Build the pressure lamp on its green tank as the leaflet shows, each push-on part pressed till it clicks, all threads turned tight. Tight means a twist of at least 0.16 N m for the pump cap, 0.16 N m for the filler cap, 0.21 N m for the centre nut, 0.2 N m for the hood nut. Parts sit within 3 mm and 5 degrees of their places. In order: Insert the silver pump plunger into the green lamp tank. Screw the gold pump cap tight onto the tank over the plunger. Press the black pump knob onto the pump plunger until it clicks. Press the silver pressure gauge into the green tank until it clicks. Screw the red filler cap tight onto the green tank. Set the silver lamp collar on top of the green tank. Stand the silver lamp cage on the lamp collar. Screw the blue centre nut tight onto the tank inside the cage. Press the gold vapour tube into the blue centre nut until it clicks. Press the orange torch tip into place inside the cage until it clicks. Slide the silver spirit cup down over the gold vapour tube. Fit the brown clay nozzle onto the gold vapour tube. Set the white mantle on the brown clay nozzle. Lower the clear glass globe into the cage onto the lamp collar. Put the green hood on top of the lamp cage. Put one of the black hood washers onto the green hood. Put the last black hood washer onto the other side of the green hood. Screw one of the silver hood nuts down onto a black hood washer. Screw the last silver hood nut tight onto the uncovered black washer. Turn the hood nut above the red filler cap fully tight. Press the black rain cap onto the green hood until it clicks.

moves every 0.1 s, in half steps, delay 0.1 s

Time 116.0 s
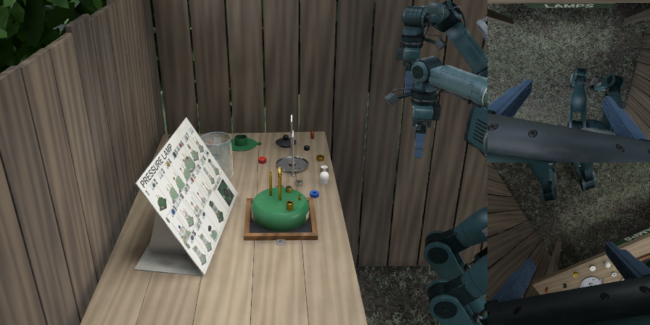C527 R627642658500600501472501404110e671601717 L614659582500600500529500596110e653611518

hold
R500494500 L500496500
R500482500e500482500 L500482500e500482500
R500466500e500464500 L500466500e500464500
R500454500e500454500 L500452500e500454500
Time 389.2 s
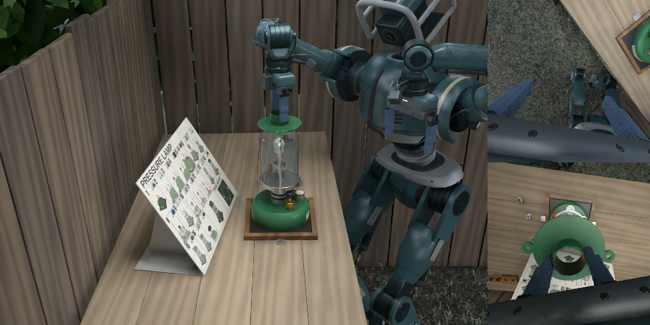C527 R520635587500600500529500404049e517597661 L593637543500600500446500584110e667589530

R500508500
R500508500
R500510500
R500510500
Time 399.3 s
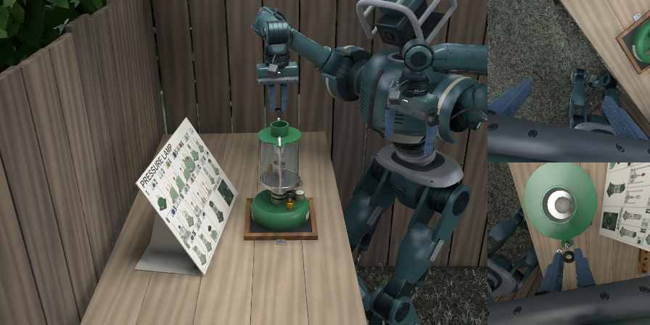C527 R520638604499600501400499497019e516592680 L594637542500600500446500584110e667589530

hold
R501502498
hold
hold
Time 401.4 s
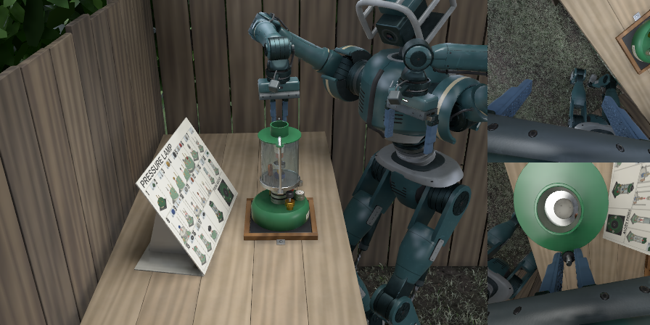C527 R521647604500600501400500497019e514596679 L593637543500600500446500584110e667589530

hold
hold
hold
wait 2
R499466502
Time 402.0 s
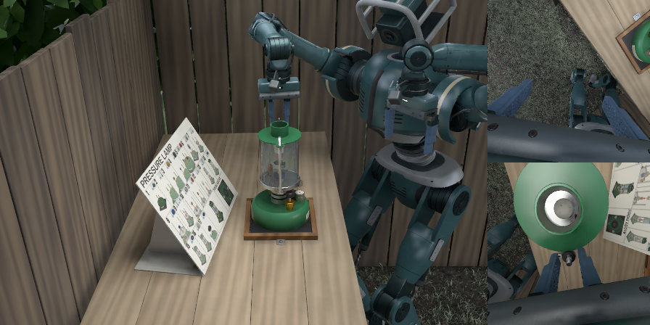C527 R521647604500600501400500497029e514596679 L593637543500600500446500584110e667589530

R496438509500500500513
R480454540
R460492572500502500500e497508570
R448518591500504500500e493520588
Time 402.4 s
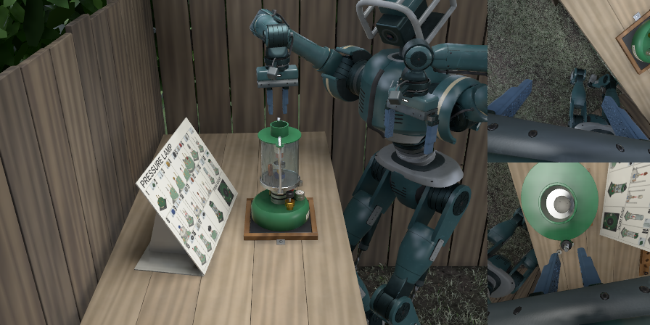C527 R519639607499600500400499497029e515594682 L594637542500600500446500584110e667589530

R448528594e495530589
R450532592500502500500
R448534591
R446534590502502501500
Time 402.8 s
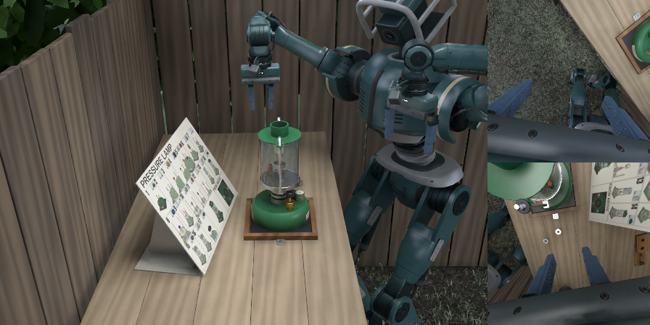C527 R507644627499600500400499499042e514600702 L593637543500600500446500584110e667589530

R445536592502504501500
R442540586
R440544582501502498500e515540557
R436548577e515536547
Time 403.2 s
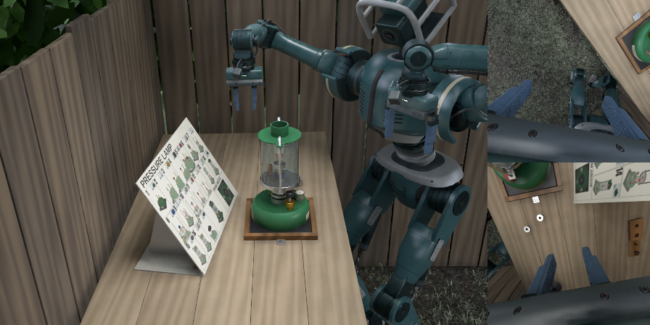C527 R493653648499600500400499501042e516613721 L593637543500600500446500584110e667589530

R433548572502504501500e514534538
R431554568e511532531
R430556562
R426560557499502502500
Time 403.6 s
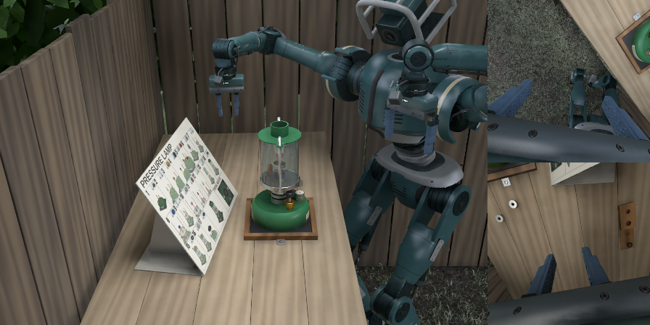C527 R480662662500600501400500503042e518618726 L593637543500600500446500584110e667589530

R423562552
R422564549502502501500
R423564545502502501500
R422564543
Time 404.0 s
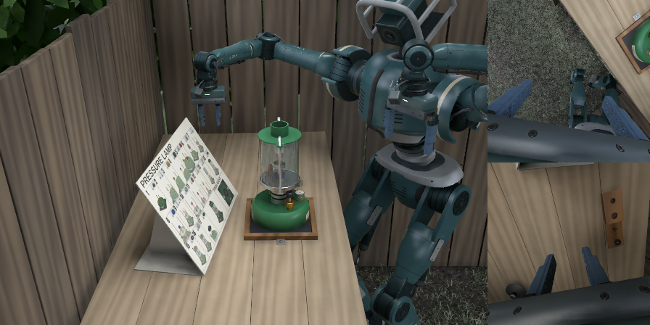C527 R464676674500600501400500504042e517623727 L593637543500600500446500584110e667589530

R422566543499504502500
R421566540
R422564539e467518444
R426558537500502503500
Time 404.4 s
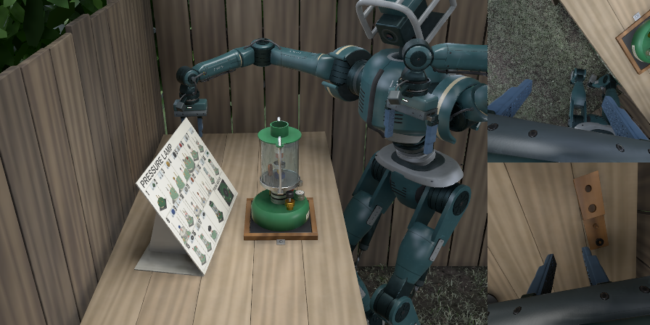C527 R447690683500600501400500506042e512627720 L593637543500600500446500584110e667589530

R432552533
R450552522
R471552511
R488538503
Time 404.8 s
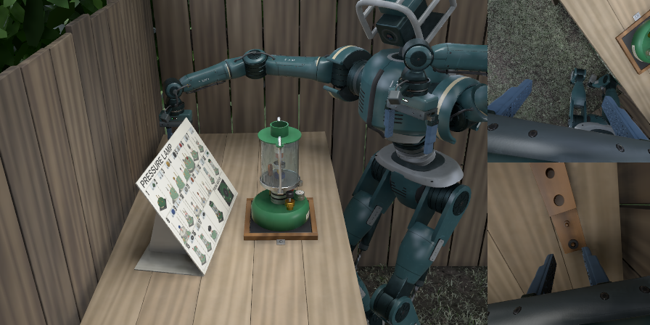C527 R434703691500600501400500507042e506634706 L593637543500600500446500584110e667589530

R496518499
hold
R500500497
hold
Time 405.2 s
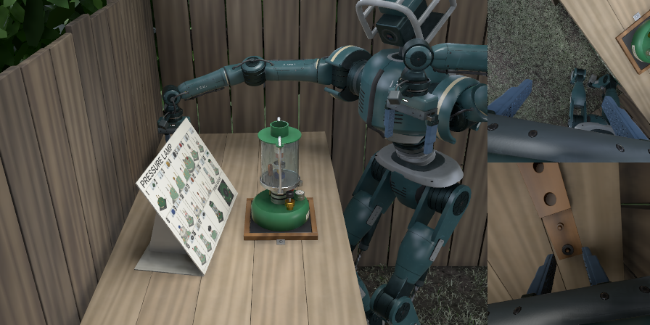C527 R432708691499600501400499507042e505638703 L593637543500600500446500584110e667589530

hold
R501508498
R501520496500500497487
R501524496
R500522497
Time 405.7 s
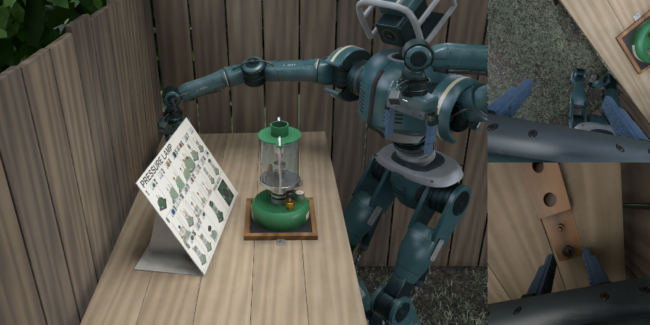C527 R432711691501600500400501507036e505640700 L593637543500600500446500584110e667589530

R502514501
R500506500
hold
R500500500500500500480
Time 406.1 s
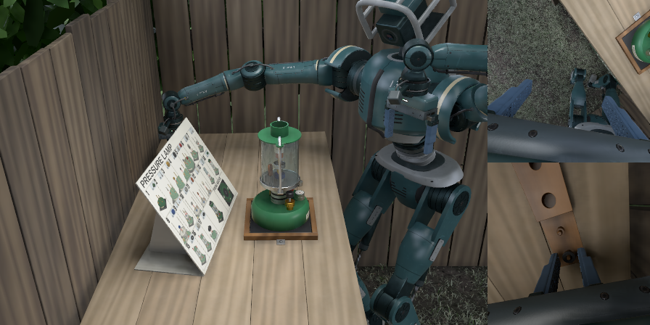C527 R432713691501600500400501507029e505641700 L593637543500600500446500584110e667589530

hold
hold
hold
hold
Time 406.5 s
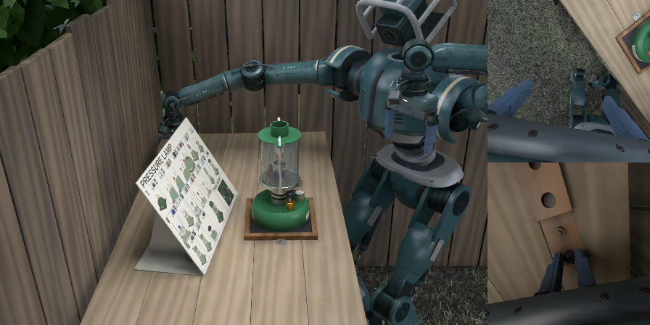C527 R432713691501600500400501507019e505641700 L593637543500600500446500584110e667589530

hold
R500466500
R504432495
R515416477
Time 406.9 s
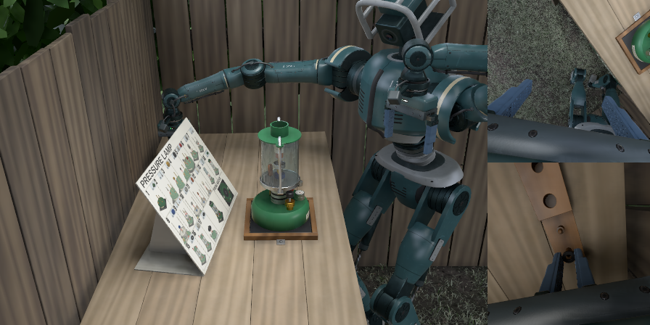C527 R432708690500600500400500507019e505640701 L593637543500600500446500584110e667589530

R532422454
R545428438
R549436429
R554438423e510458513
